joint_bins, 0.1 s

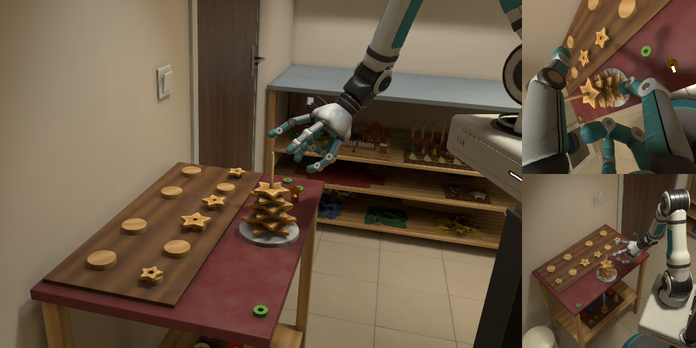R joints 57 27 133 -93 -38 -113, 422 -273 158, 64 14 -75, -72 44 -53, 84, tips 0 -93 146, 35 -11 147, -12 -17 93, -22 29 147, -86 -28 147. Torso joints 793. Base. Camera 684 790 566, -14 -91 -38, -99 14 4

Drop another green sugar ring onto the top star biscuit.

137 138 119 122 125 126 136 128 128 128 128 128 128 128 128 128 128 128 128 128 128 128 128 128 128 128
